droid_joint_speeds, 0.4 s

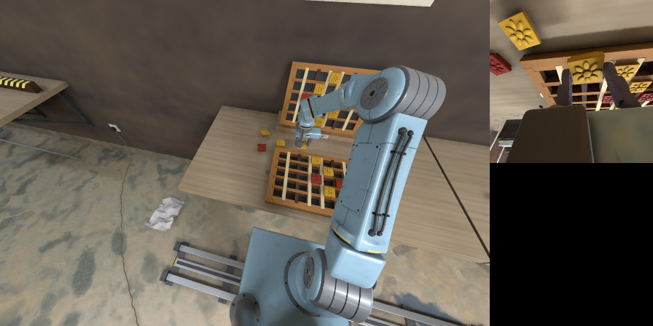R joints 5 41 20 97 -33 52 5, 593 84 82, 1 0 -100, 11 -99 0, 43. Torso joints 529. Base. Camera 11 202 657, 57 14 -81, 24 -97 0

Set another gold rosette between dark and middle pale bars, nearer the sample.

[0.14, -0.31, 0.02, 0.74, 0.10, -0.50, 0.40, 0.54, -0.002, 0.000, 0.000, 0.000]
